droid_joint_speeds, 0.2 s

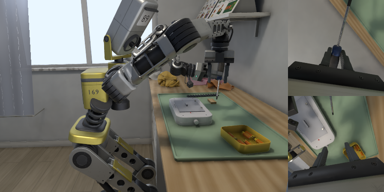R joints 130 26 -111 83 126 -93 -22, 456 -122 199, -1 0 -100, 96 -28 -1, 52. L joints 133 18 -129 124 25 -70 -19, 518 31 188, 97 -18 -18, 5 83 -56, 27. Torso joints 232. Base. Camera 136 -999 383, 1 96 -27, 100 -2 -2

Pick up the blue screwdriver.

[-0.03, -0.50, 0.11, -0.61, 0.13, -0.18, -0.03, 0.53, 0.13, -0.51, -0.15, 0.12, -0.24, -0.58, -1.00, 1.00, -0.004, 0.000, 0.000, 0.00]
